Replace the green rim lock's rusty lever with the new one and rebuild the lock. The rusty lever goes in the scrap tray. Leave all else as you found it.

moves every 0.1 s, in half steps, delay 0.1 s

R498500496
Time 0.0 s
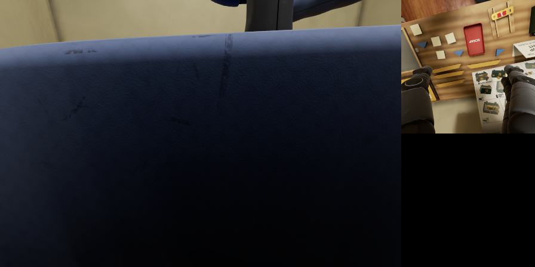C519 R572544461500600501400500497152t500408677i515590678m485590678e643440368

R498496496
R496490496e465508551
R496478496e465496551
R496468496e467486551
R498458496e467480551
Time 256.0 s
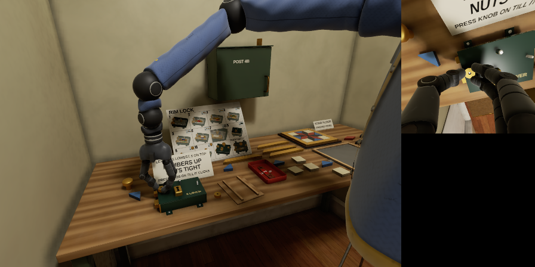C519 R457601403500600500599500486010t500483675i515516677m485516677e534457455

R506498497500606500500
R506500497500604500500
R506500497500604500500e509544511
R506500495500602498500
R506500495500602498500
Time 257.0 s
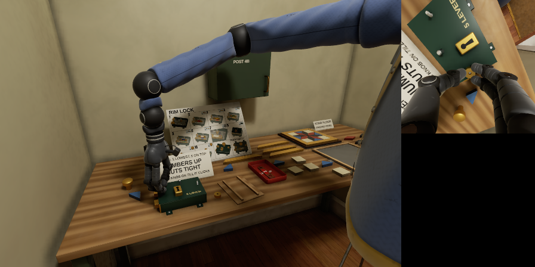C519 R459601404500600500456500410009t500485675i515516677m485517677e541477463

R503502494500602500500
R501502494500600502500
R502508496500600502500t500514493i500485494m500485494e508538503
R502508496500602500500i500484494e504534500
R502508496500602500500t500515493m500484494e504534500
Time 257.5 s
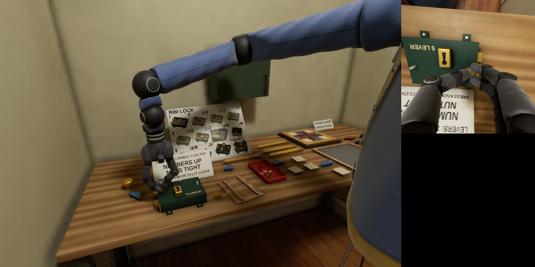C519 R459600403500600500402500480000t500492672i515514676m485515676e543486464

R502508496500602500500i500483493m500484493e506540499
R502508496500576500500e504528500
R502508498500538500500e506518501
hold
hold
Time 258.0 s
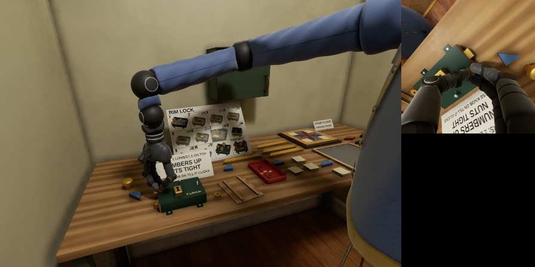C519 R459600402500600499413501549000t500492672i515514677m485515677e544491464

hold
Rt500512494i500487494m500487494e500496500
Rt500499500i500497498m500497498e496486498
R502508498502498500500t500485504i500508501m500507501e492480497
R504508500502492500500t500481505i500512502m500510502e494476499
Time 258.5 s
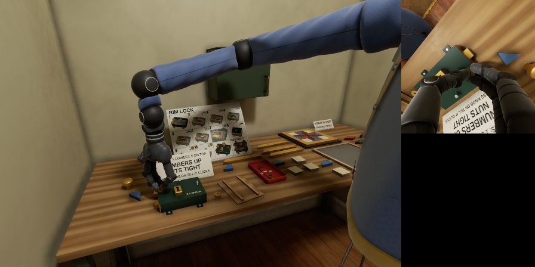C519 R459600402500600499413501550001t500492672i515514676m485515676e544490464

R504506500500458500500t500478505i500513502m500512502e494476499
R504506500500420500500t500476506i500507501m500507501
R500504496500400500500t500490502i500502500m500502500
R500496498500396500500t500501500e494468497
R502496500500396500500
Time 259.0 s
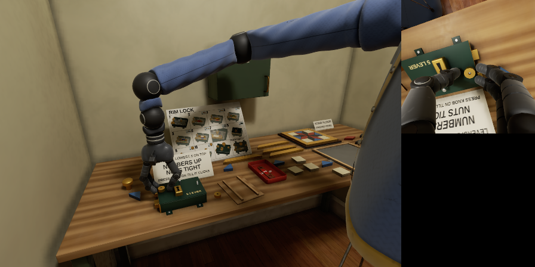C519 R459601403500600499400500496032t500471676i515526678m485526678e542483463

R502496500500398500500
R500498498500398500500t500501500e489466493
R496496500502398500500
R496498498502398500500
R498498498500398500500e489468489
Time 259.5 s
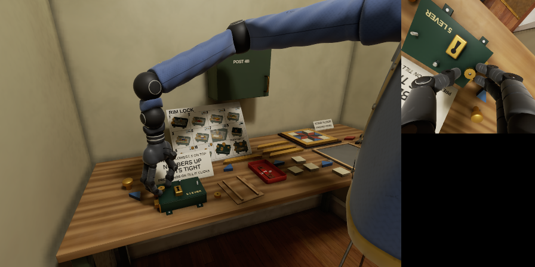C519 R459601404500600500443500418031t500473677i515526678m485526678e540474462

R498496498500398498500
R498496498500400498500
R498496498500404500500e491482491
R498498498500412500500
R498498496500412500500
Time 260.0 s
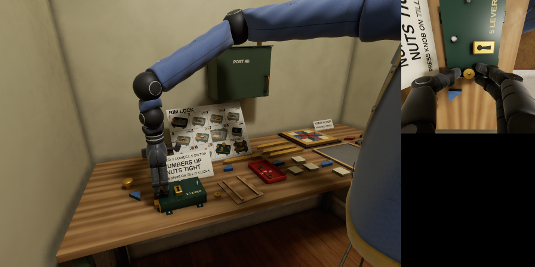C519 R459601404500600500529500404031t500473676i515526678m485526678e537465459

R498498496500404500500
R498496496500396500500e484458479
R500496496500394498500
R499496494500394500500
R499498494500396500500
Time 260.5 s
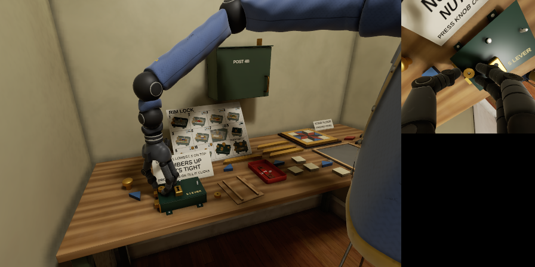C519 R458601403501600500593499464031t500473676i515526678m485526678e533456455

R500498496500396500500e481458472
R502498496500396500500
R501496494500394500500
R502496496500394500500
R502498496500394500500e478460462
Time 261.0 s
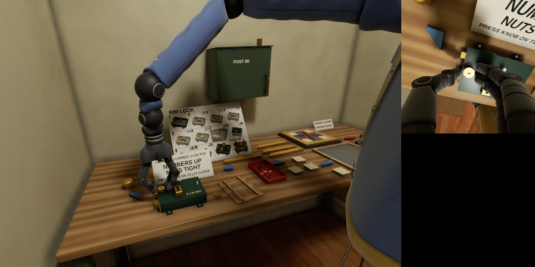C519 R458601402500600500583500555031t500473676i515526678m485526678e529444448

R500498498500394500500
R502496496502392498500
R502496496500390500500
R502496496500390500500
R504498498500390500500e478464452
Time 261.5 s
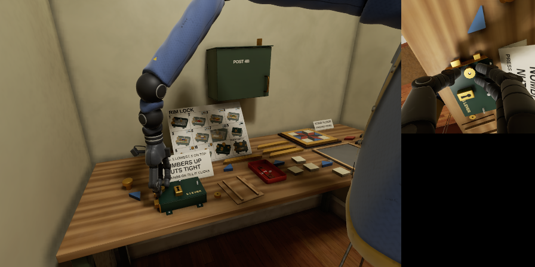C519 R458601402500600500500500600031t500473676i515526678m485526678e524433437

R502498498500406500500
R502498498500446500500
hold
hold
hold
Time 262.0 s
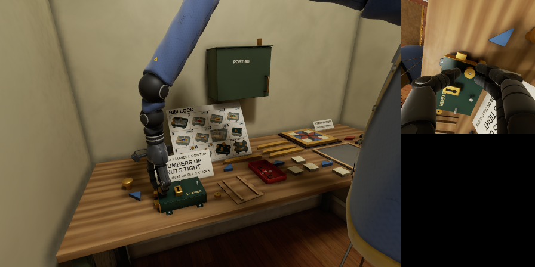C519 R459601402500600500449500586031t500473676i515526678m485526678e521426429

Rt500505500i500495500m500495500e501512508
Re503518516
Rt500505500i500495500m500495500e506522522
Rt500505500i500495500m500495500e506522522
Rt500505500i500495500m500495500e506522520
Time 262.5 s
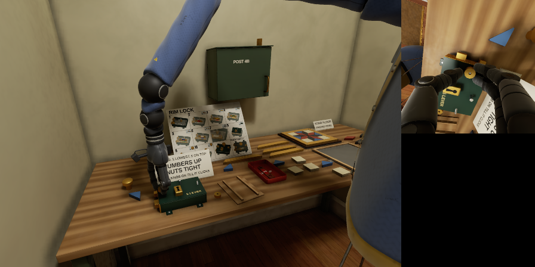C519 R459601402500600500450500586020t500478676i515521678m485521678e522428432

R500498498500506500500t500505500i500495500m500495500e509530527
R500498496500540500500t500504499i500496499m500497499e516546543
R498498498500576500500t500513494i500489495m500489495
R498498498500596500500t500522489i500482492m500482492
R498498498502602500500t500525487i500481491m500481491
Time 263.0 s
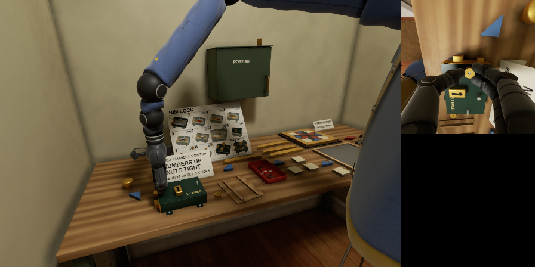C519 R459601402500600499484501599012t500482676i515517678m485517677e526436441

R500498498502604500500i500481492m500481492
R500496498500606500500
R500496500500606500500
R502498500500606500500e514544527
R502498500502604500500
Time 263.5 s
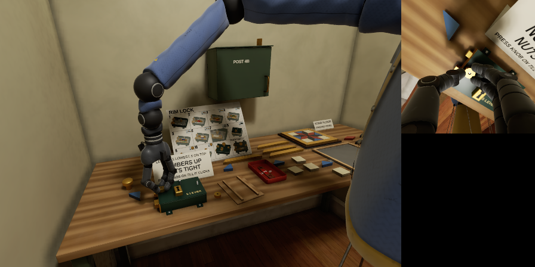C519 R458601402500600499571500570011t500483675i515516677m485516677e531448450

R502498500502606500500
R502496500500606500500
R504498500500606500500
R504498500502606500500e512542517
R504496500502604500500
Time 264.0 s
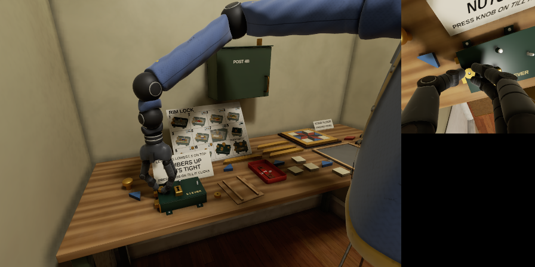C519 R458601403500600499598500483011t500483676i515515677m485516677e535460457

R504498498500598500500e509536511
R504498498500592500500e505522506
R506498497500590500500
R506498497500594500500e507530507
R506498497500598500500
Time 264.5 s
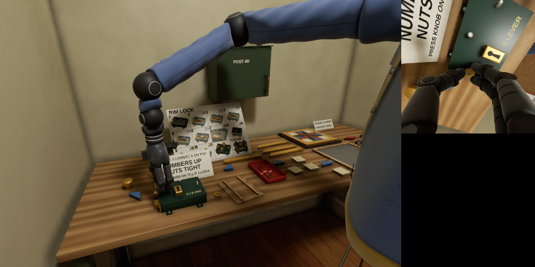C519 R458601404500600500550500413010t500483676i515515677m485516677e538467460

R506498495500600500500
R506498495500602500500
R506498495500600500500e509538507
R504498496500602500500
R504498496500602500500
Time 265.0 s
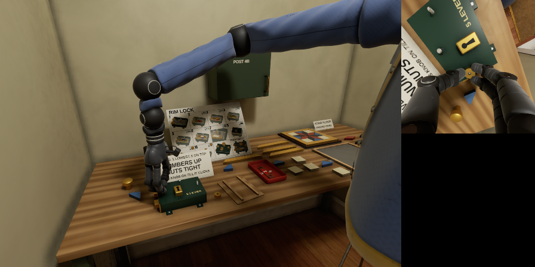C519 R459601404500600500462500408010t500483675i515516677m485516677e541477463

R503498494500602500500e504536502
R503498494500602500500
R503498494500602500500
R501498494500600500500e506534501
R501498494500600502500
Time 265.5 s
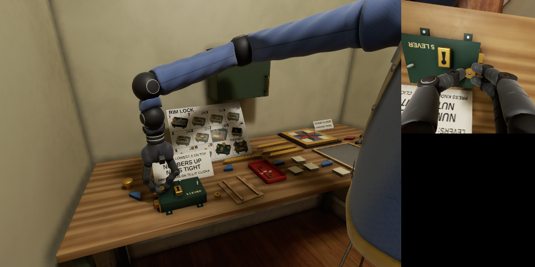C519 R459601403501600500403500475010t500484675i515516677m485517677e543486464

R501498494500602502500
R502498496500598500500e502528498
R500498496500570500500
R502498498502530500500
R502498498
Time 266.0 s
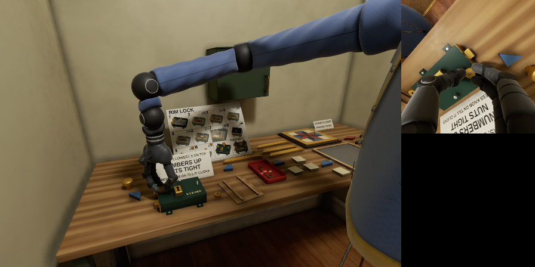C519 R459601403500600499413501549010t500484675i515516678m485517677e544493464

hold
Rt500519491i500483493m500483493
Rt500508497i500493498m500493498e496492498
Rt500499500i500501500m500501500e494482499
Rt500498500i500502500m500502500e494478499
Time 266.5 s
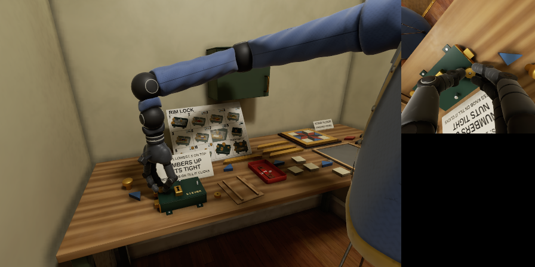C519 R459601403500600500413500550012t500483675i515517678m485518678e544492464

R502498498500496500500t500497500i500503500m500502500e494476499
R500498500500466500500t500497500i500503500m500503500e494472499
R500498500500426500500t500493501i500506500m500506500
R500496498500404500500i500506500
R502498498500398500500t500495501i500504500e496470498
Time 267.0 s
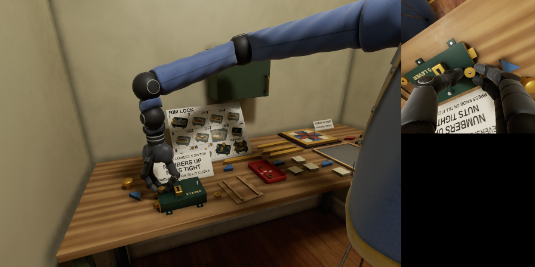C519 R459601403500600500402500518024t500477676i515524678m485523678e542485464

R500498498500398498500i500501500
R498498500500400498500
R498498500500398500500t500499500
R498496500500400500500e491464495
R500498498500400498500
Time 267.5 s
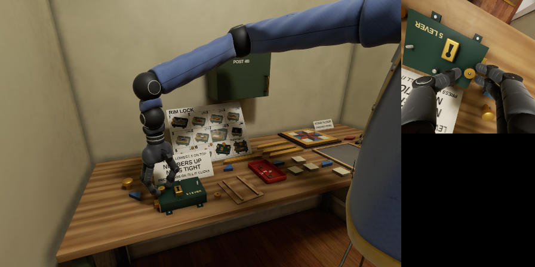C519 R459601404500600500427500432030t500473676i515526678m485525678e541477463

R498496498500398498500e487460489
R496496498500398500500
R496496498500400500500
R500498498500404500500e493484493
R498496498500410500500
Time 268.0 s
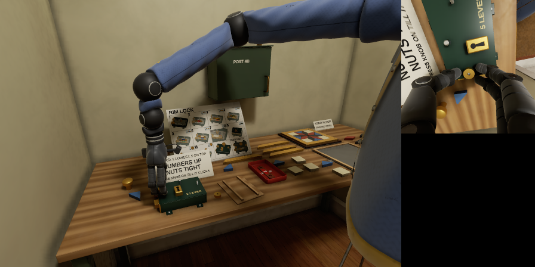C519 R458601404500600500509500400030t500473676i515526678m485525678e537467460

R500498498500412500500
R498498496500404500500
R498498496500398500500e484462481
R497496494500396498500
R497496494502396500500
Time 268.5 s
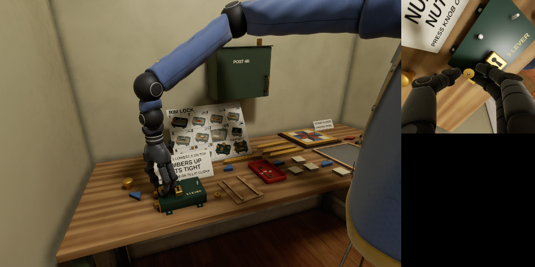C519 R458602403500600500582500443030t500473676i515526678m485525678e535459457

R499498494500394500500e484460475
R502496496500394500500
R502496496500396500500
R501498494500394500500
R500498496500394498500e479460466
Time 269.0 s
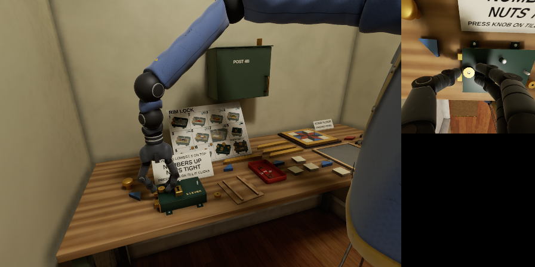C519 R458601403500600500594500534030t500473676i515526678m485525678e530448450

R500496496500394498500
R500496496500396500500
R504498496500394500500e480462462
R504496498500390500500
R504496498500390500500
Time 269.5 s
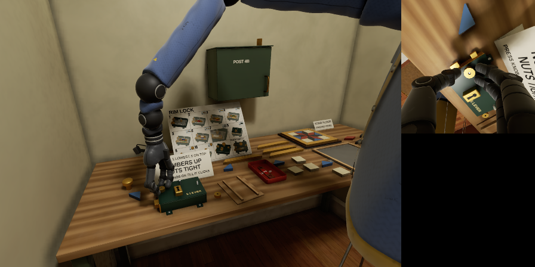C519 R458601402500600500525500597030t500473676i515526678m485525678e525436440

R502498498500388500500
R502498498500400500500e478468452
R502498498500440500500
R500496500500478500500
hold
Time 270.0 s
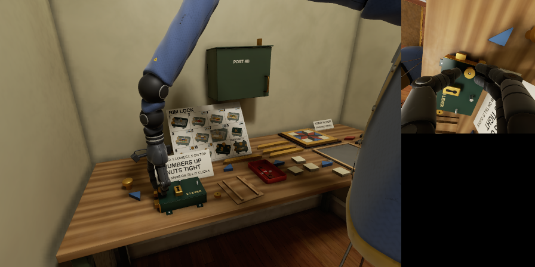C519 R459601402500600500450500586030t500473676i515526678m485525678e521426429

hold
R502498496t500505500i500495500m500496500e501514510
Re504520518
Rt500505500i500495500m500495500e506522522
Rt500505500i500495500m500495500e506522520
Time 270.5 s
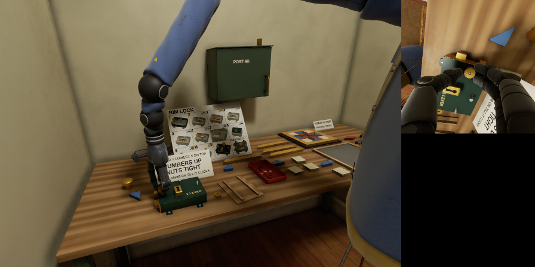C519 R459601402500600499449501586022t500477676i515522678m485522678e522428431

Rt500504500i500495500m500495500e508524523
R500498498500506500500t500505500i500494500m500499500e511532531
R500498498500540500500t500514494i500489495m500489496e516546543
R500498496500576500500t500528485i500478489m500477490
R500500498500594500500t500538476i500469484m500469485
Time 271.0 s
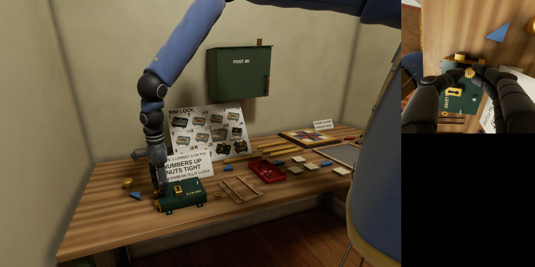C519 R459601402500600499467501594012t500483676i515517678m485517677e525434439

R498498498502602500500t500536478m500472486
R500502500502606500500t500531482
R500504496500606500500m500473486
R502506498500606500500t500528483e515552531
R502506498500606500500
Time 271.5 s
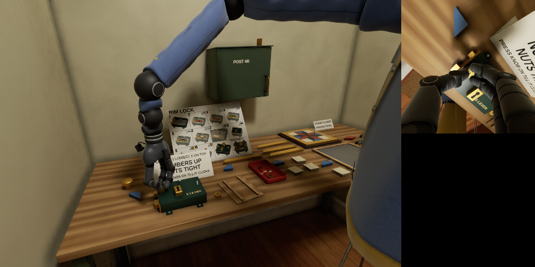C519 R458600403500600500556500583000t500491672i515513676m485514676e530445449

R502506498500604500500
R502506498500606500500
R502506498500606500500e510550519
R502506498500608500500
R502506498500606500500
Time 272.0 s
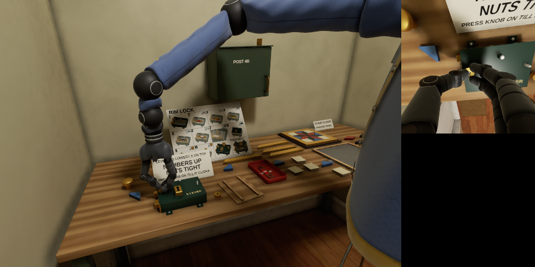C519 R458600403500600500600500501000t500491672i515512676m485514676e534457456

R502506498500602500500
R502506498500592500500e507538509
R502506498500590500500e502520504
R502506498500592500500
R504506498500598500500
